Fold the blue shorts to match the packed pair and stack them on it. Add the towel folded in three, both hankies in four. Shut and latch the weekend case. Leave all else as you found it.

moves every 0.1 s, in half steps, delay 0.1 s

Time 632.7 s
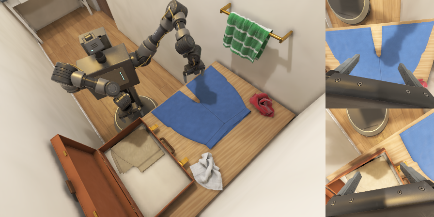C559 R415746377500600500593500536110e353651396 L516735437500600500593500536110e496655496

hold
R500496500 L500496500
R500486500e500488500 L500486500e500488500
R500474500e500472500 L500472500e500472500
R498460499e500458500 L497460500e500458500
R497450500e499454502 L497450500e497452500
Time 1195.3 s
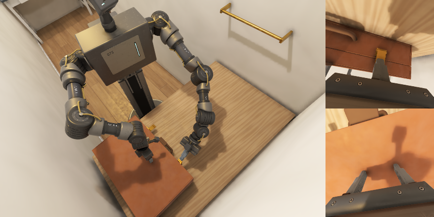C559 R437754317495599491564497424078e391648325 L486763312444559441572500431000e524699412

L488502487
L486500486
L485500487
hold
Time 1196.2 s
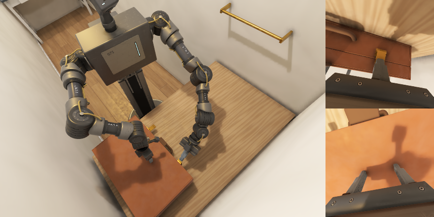C559 R437754317494599491565497424078e392648325 L486763311445559442572500431000e523699410

hold
L492498491
L492500494
L495500496
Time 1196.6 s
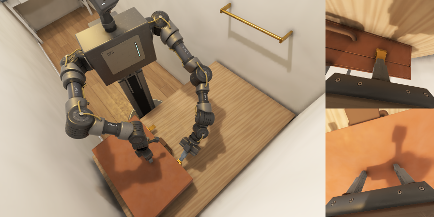C559 R436754317494599491565497424078e391648325 L486763311444559442572500431000e523699410

L496500499
L498500499499500502500
hold
hold
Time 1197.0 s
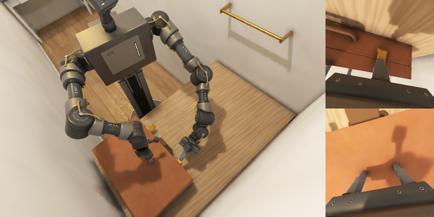C559 R436754317494599491565497424078e391648325 L485763312444559442572500431000e524699411

R504516495498500496500
R506510490500500494500
R512500479500500494500
R517490467
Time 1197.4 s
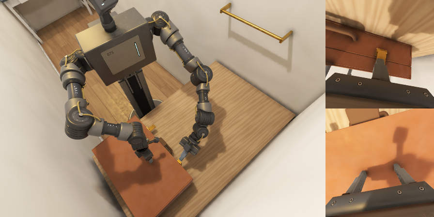C559 R437754317495600493565498424078e391648325 L485763312444559442572500431000e524700411

R517486462500500497500
R517484459503500497500
R518490455e510508503
R520496452e515520504
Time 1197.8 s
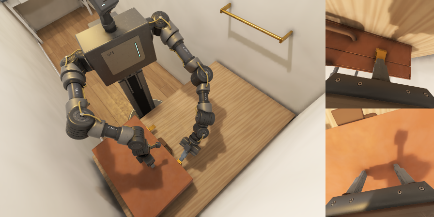C559 R440752310497600494565497424078e392648326 L486763311444559442572500431000e524700411

R523502451e525528508 Le501494498
R525504453502500501500
R525504453503500500500
R523504454
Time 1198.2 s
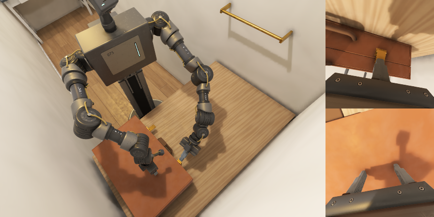C559 R445751299497600495565498424078e397652327 L486763311444559442572500431000e524699411

R523504454e547538525
R525508458
R521518463
R520520467500500500500
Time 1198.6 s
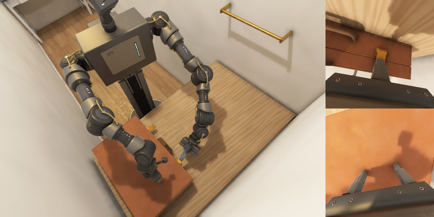C559 R449753290497600496565499424078e407659333 L486763311444559442572500431000e524699411

R515518476
R513514482e534550534
R509514487e516532519
Re505518507
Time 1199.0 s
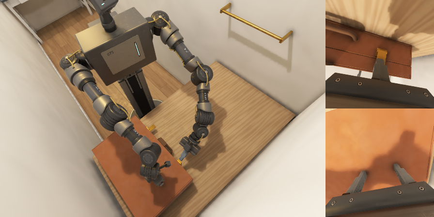C559 R452754287497600497565500424078e417669341 L485763312444559441572500431000e524699411

hold
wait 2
R504516493
R504522493
R502524494
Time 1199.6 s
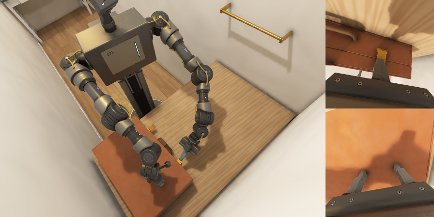C559 R452754287497600497565500424079e418671342 L485763312444559441572500431000e524699411

R502524494497500497500
hold
hold
hold
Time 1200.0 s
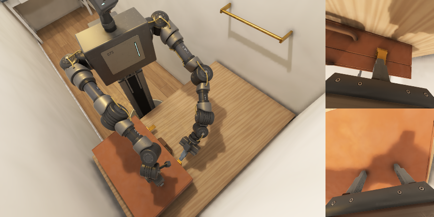C559 R452754287497600497565500424078e418671341 L485763312444558441572500431000e524699411

hold
hold
L501502493
L500502487
L498502487
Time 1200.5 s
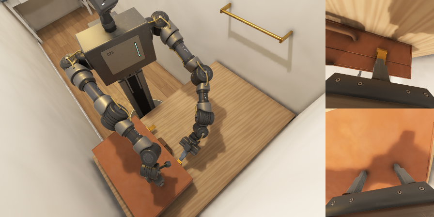C559 R452754287497600497565500424078e418671341 L486763312444559441572500431000e524699411

L493502486
L489500488
R505526494 L488500487
L485500487
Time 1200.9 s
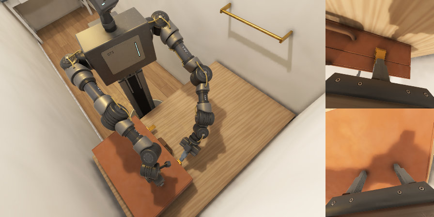C559 R452754287497600497565500424078e418671341 L486763311444559441572500431000e523698410

L482500484
L481498482
L480498480
L479500482
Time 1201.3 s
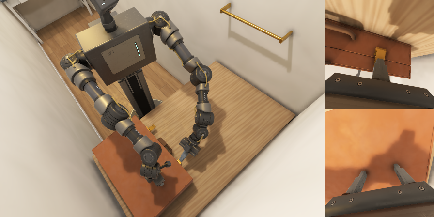C559 R452754287496600497565500424078e418671342 L486762310445559441573500431000e522698410

L476502482
L474500481
L476500479
R507526498
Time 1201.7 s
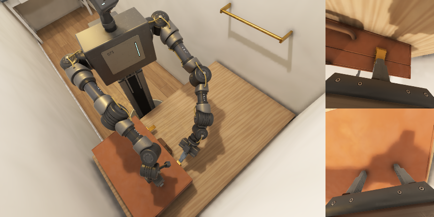C559 R452754286496600496565500424078e417671341 L485763309445560441573500431000e521698409

hold
hold
hold
L476500485
L482500490
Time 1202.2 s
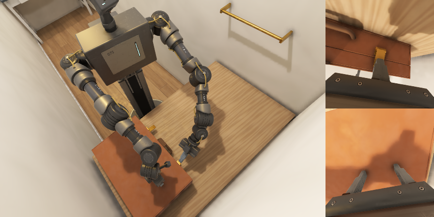C559 R452754286496600496566500425078e418671341 L485762309445560441573500431000e521698408

L488500495
L499500502
L506502508
R505522497 L514504517
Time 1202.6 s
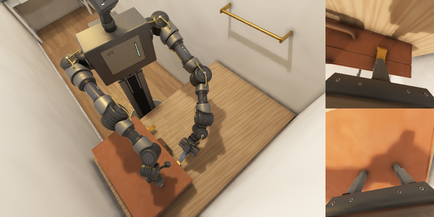C559 R451754286496600497566500424078e418671342 L484762310444559442572500431000e522698409

R505520497e491498492 L519504530
R505514497 L525502545499502502500
R504510498497502497500 L527500557
R502504501498504499500 L521502568500504503500
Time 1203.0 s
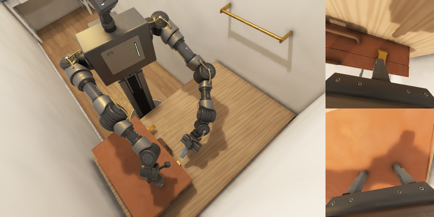C559 R451754286497600497565500424078e417669341 L488762317444558441572499430000e528700415

R500500506 L509500573500504503500
R494498510498504499500 L493502573
R489494519 L479502571500504500500
R483492530 L466506571500504500500e526512553
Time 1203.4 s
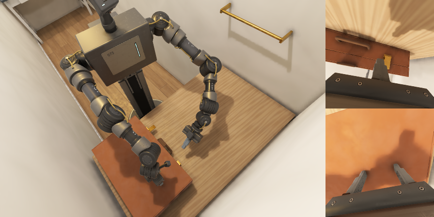C559 R451754288497600496564499423078e415666339 L490762331442558442571500429000e538703429

R479490537 L459508573500504500500
R475492547 L454512576499504502500
R473492556 L452512578499504502500
R471494562 L451514576500504500500
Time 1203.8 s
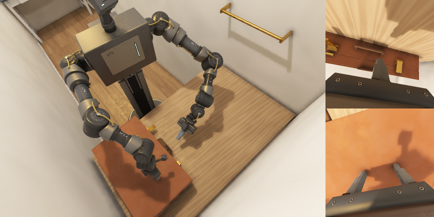C559 R447753296497600496564498423078e403658331 L482764346441557444569500427000e543706440

R468496565 L449516575500504500500
R466498565 L450516568500504500500
R464500567 L453518562500504500500
R460502571 L452520556500504500500e497516529
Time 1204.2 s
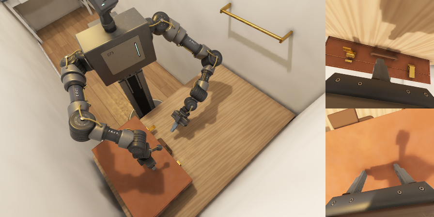C559 R441752309497600495564498423078e392654325 L472767360439558445567500426000e544710450

R458504577 L452522554
R454506582 L449524551502504501500
R453508580 L449528548
R455508572 L449528541500504500500
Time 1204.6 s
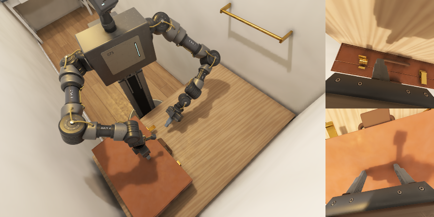C559 R433752324497600495564498423078e383653322 L463771371438558447565500424000e543714456

R462508560 L450530534
R472514542 L450528515
R480522527 L449526501
R487524515 L455520491
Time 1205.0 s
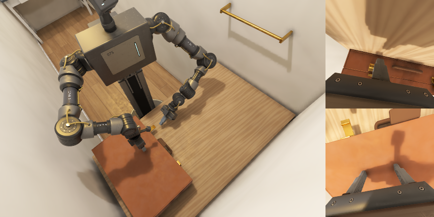C559 R426754335498600495563498423077e378655321 L453777376437558448564500423000e538720458

R488528514 L465514489
R488528514 L480508493
hold
hold
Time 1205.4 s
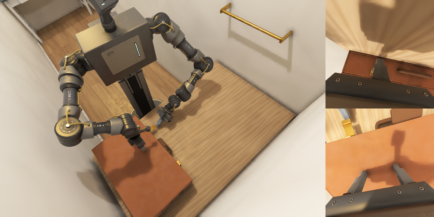C559 R426754335497600497563499423076e377655321 L447780375437558448564500423000e533725455

hold
hold
hold
hold
L498498499
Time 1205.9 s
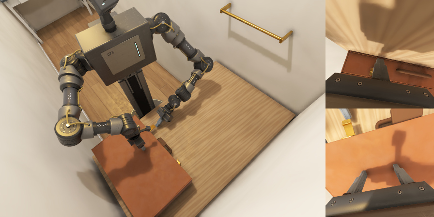C559 R426754336497600497563500423076e377656321 L447780375437558448564500423000e533725455

hold
hold
R491528508 L498500499
hold
hold
hold
R491526508
hold
hold
R491524508
hold
hold
R491526508
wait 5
L497500497
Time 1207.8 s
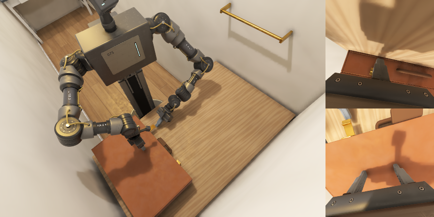C559 R425754336497600497563500423076e377656321 L447779375437558448564500423000e533725455

L495500496
L492500494
L491498492
L491498492
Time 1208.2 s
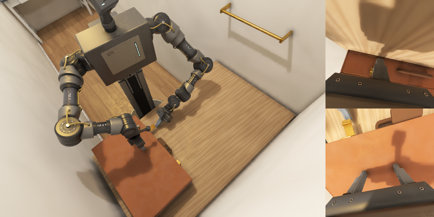C559 R425754336497600497563500423076e377656321 L446779374437558448564500423000e532725455

L491498492
L491498492
L491496492501500498500
L494494495
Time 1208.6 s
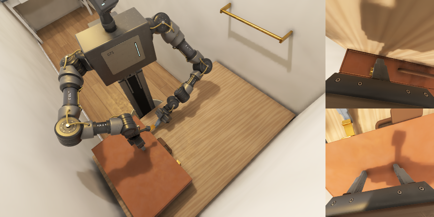C559 R425754336497600497563500423076e377656321 L444779373437558448564500423000e531726453

L497492497
L498490499
L498488499
L497486500e508492494
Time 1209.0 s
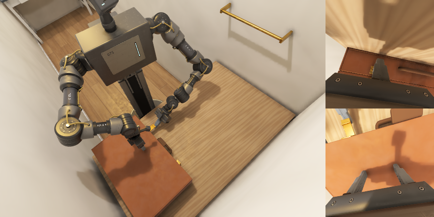C559 R425754336497600497563500423076e377656321 L444777372438558448564500423000e531725452

L499486502
L500488500
L500488500
L498486499
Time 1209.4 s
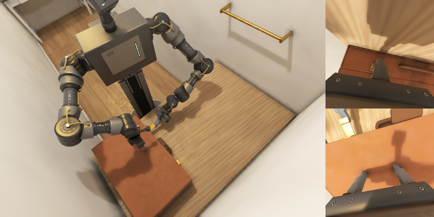C559 R425754336497600497563500423076e377656321 L444775372438558448564500423000e533724451

L498488499
L498488499
L498488499
L498486499
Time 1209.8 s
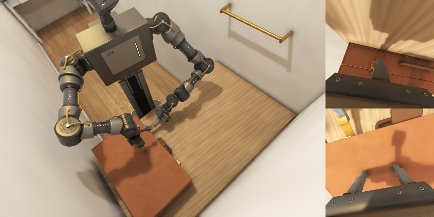C559 R425754336497600497563500423076e377656321 L444772372438558448564500423000e533723451

L498486499
L498488499
L497488497
L497488497
